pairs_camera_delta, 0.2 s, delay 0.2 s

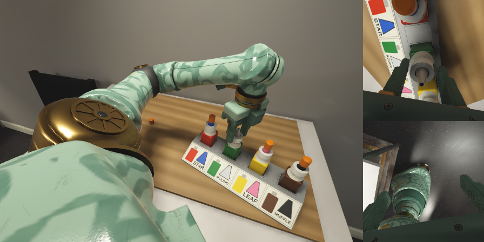R 403 329 -24, 0 74 67, 24 65 -72, 110. L 162 40 504, -1 74 67, 86 -33 38, 44. Base. Head 63 42. Camera 496, 0 -74 -67

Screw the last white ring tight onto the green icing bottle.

L: position x=+0 y=+1 z=-1 rotation rx=+0.6 ry=-33.5 rz=-30.5
